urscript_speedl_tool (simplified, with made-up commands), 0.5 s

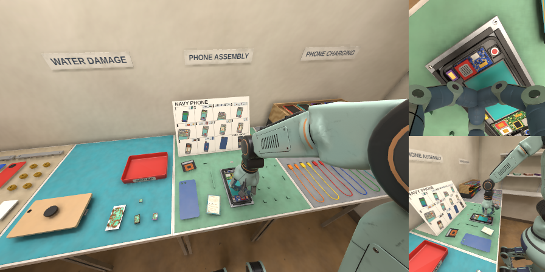R 158 545 301, -1 100 -1, -58 1 82, 0, tips 0 -5 132, 5 3 132, -5 3 132. Base. Camera 576, 0 64 77, 100 0 0

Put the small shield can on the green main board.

speedl(in_tool([-0.103, 0.177, -0.003, -0.01, -0.02, 0.63]), a=5)
rq_move(213)
set_thumb([0.000, -0.046, 0.025])
set_index([0.053, 0.032, 0.039])
set_middle([-0.052, 0.033, 0.039])
set_base([0.000, 0.000, 0.000])
